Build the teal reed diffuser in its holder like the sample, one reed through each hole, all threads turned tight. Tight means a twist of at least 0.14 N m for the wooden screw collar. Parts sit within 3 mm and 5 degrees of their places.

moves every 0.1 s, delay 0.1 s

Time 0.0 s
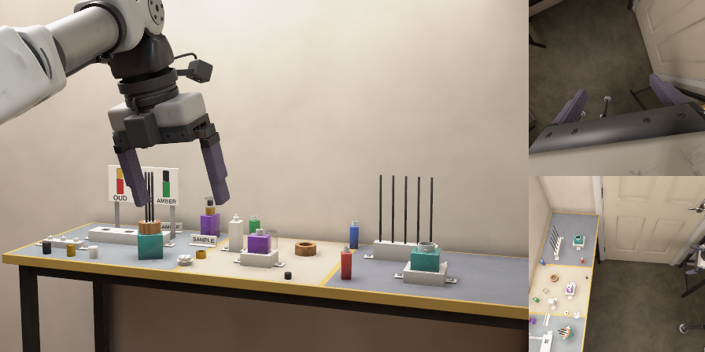C508 R475543468522596518587488453110e433515376

hold
B503500501
B510499503
B520498506
B531497509
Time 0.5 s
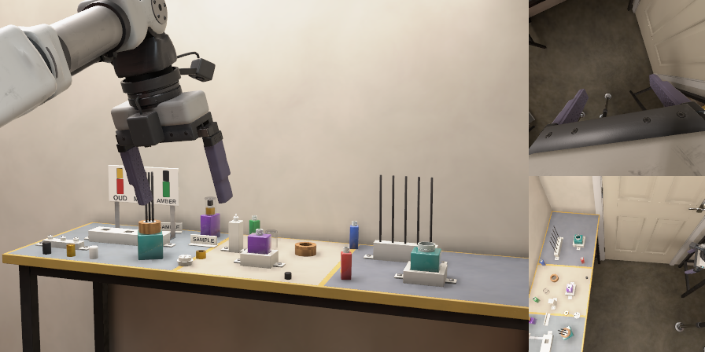C508 R477543470522596518588488453110e434515377

B540497512
B549496515
B556496518
B561495519
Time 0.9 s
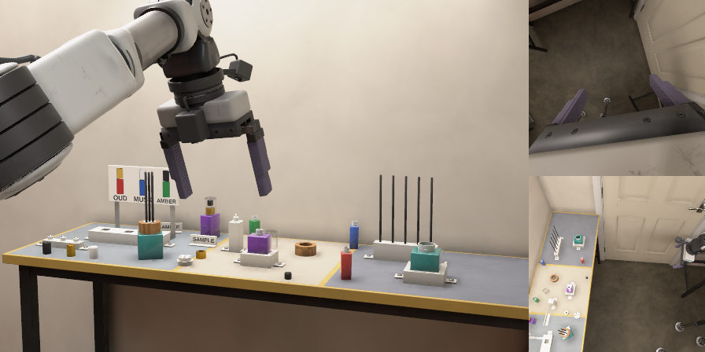C508 R490543485522596519589488457110e449515389

B565495520
B568495521
B570495522
B570495522
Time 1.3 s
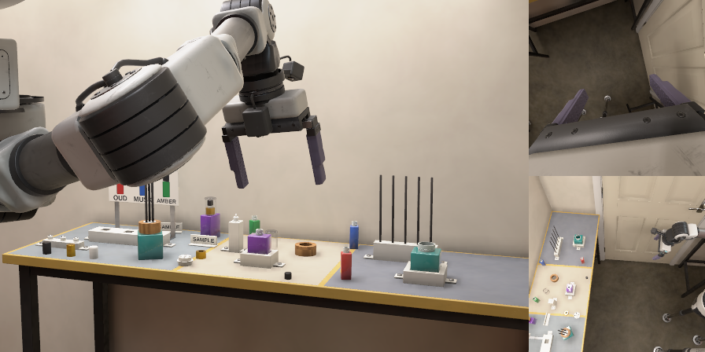C508 R509543509520596520592488462110e473515410

B568495521
B564495520
B559495518
B552495516
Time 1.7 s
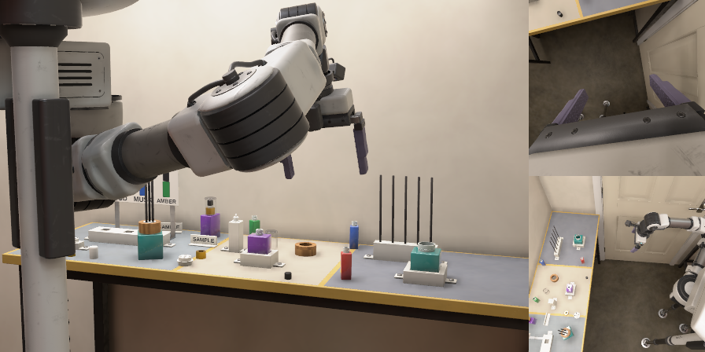C508 R527543535519596521594488468110e498515434

B545496514
B537497512
B527498509
B517499505
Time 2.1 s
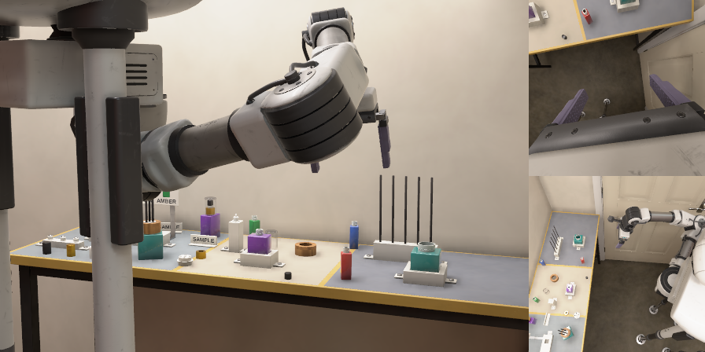C508 R538543552518596522595488471110e514515451

hold
hold
hold
R491508514502496502460 B501500500
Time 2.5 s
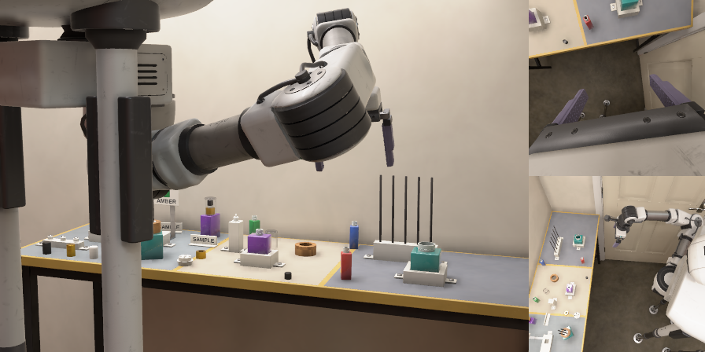C508 R539543554518596522595488472110e517515455

R483517529504492503460
R476523539506489504460
R472525542507488505500
R470525543508487505469
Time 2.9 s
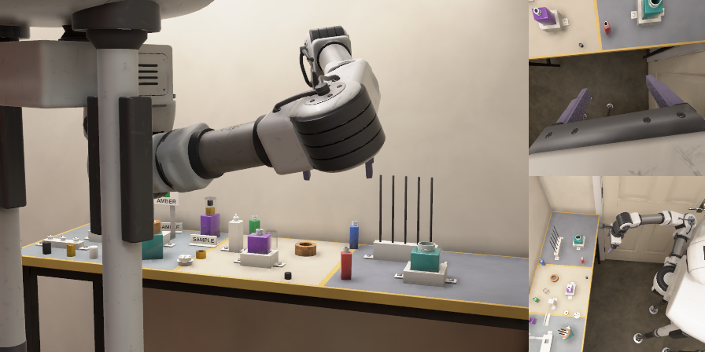C508 R531550566510595529598494483092e522519460

R469525544508487505500
R468524543508488505500
R466523541509488504500
R464523540509488503500
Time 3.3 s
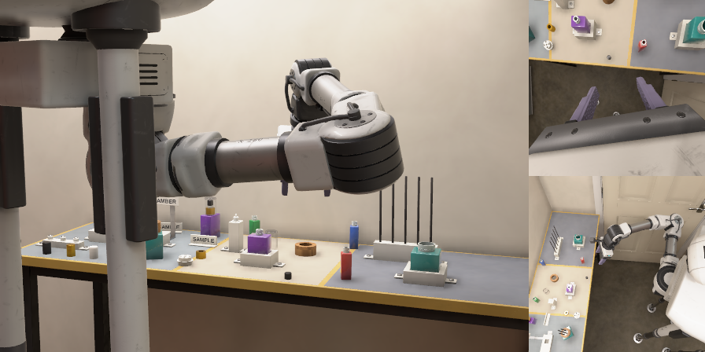C508 R518561585497591540600503501068e531528472

R463523539509489503500
R461523537509489503500
R459522535510490503500
R457522532510490502500
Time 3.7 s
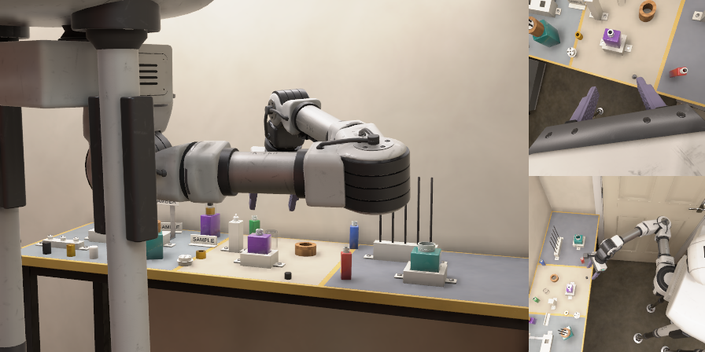C508 R502571601486585550598506518068e537537484

R456522529510490502500
R454522526510490502500e504531528
R453522524511490501500
R452522522511491501500
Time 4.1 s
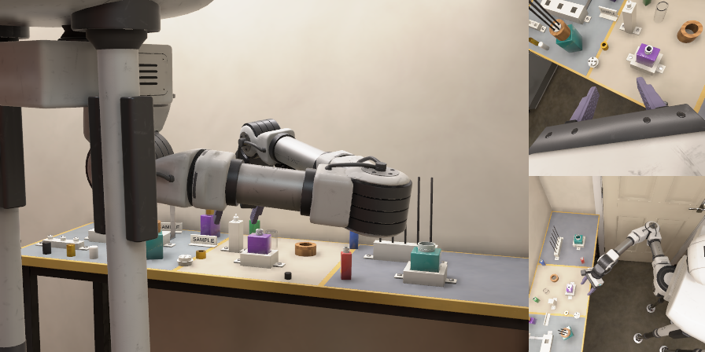C508 R482580612475577559594505533068e540548497

R454521519511491501500
R462517514509493501500
R472512509506495501500
R485506505503497501500
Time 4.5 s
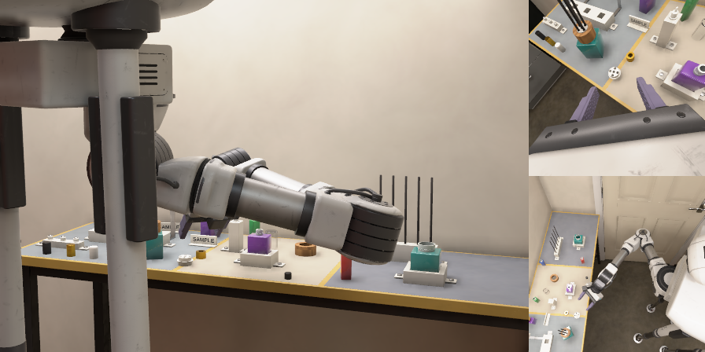C508 R465588619467567566590501544068e539561508

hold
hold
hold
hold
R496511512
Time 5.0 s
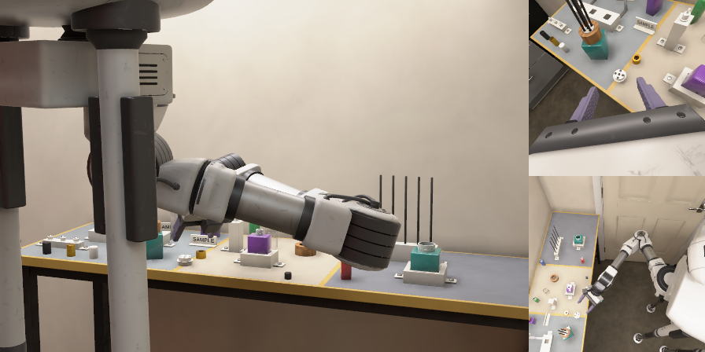C508 R462589620465566566589501546068e538564510

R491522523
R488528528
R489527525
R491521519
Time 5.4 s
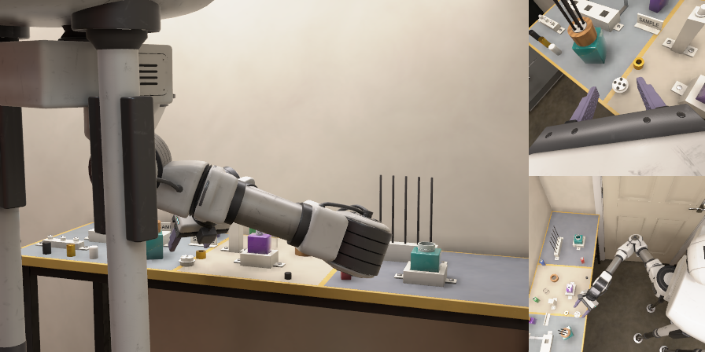C508 R458598629465566566589501546068e536569519

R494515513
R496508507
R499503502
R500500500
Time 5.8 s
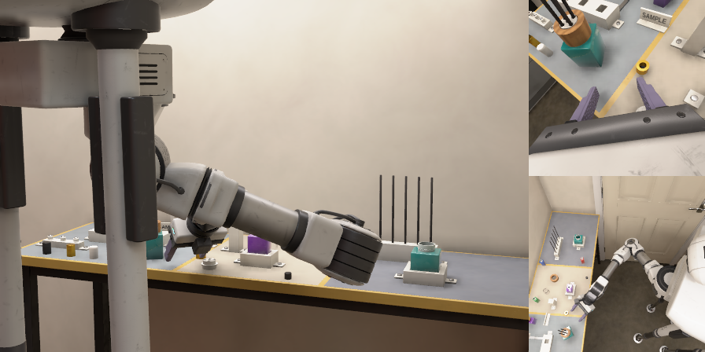C508 R456604634465566566589501546068e534574525

hold
R501497499500500499536
R505483495
R512470489500501500500
